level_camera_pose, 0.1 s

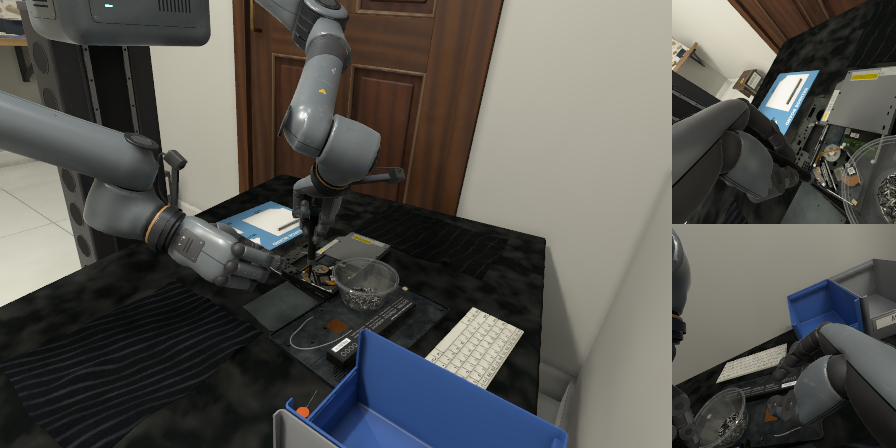R -75 318 516, 72 49 48, 55 0 -83, 8, tips 17 29 123, 25 64 125, 6 44 75, -13 40 67. L -13 337 650, -9 100 2, 39 5 -92, 7, tips 16 -34 123, 24 -57 124, 6 -59 124, -14 -43 56. Base. Camera 960, 3 44 90, 100 -7 0
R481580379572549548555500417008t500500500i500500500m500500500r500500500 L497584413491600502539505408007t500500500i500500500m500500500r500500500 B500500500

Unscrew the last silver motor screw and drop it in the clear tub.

R481579379572549548555500417008t499500500 L496585412492600503527505404000t505465483i499518492m500521488
